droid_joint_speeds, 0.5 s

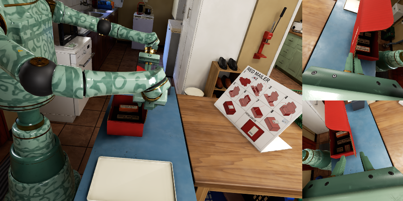R joints 79 38 -79 59 146 -90 -48, 568 -200 220, -2 66 -75, 100 -1 -4, 44. L joints 72 30 -70 55 137 -90 -47, 571 152 185, -4 -66 -75, -100 2 4, 2. Torso joints 471. Base. Camera 522 -878 628, 8 86 -50, 99 -2 12

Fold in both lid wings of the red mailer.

[-0.10, -0.21, 0.02, -0.22, -0.06, 0.06, -0.12, 0.89, 0.00, 0.00, 0.00, 0.01, 0.00, 0.00, 0.00, 1.00, 0.000, 0.000, 0.000, 0.000]
